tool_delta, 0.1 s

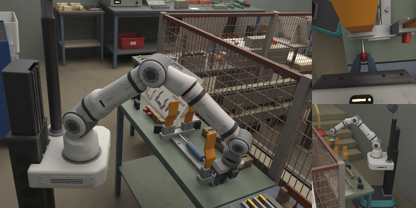R 310 760 857, -10 98 19, 89 0 45, 16. Base. Camera 1657, 4 46 89, 100 -9 0

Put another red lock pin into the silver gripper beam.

R506500501500500500484 B500500500
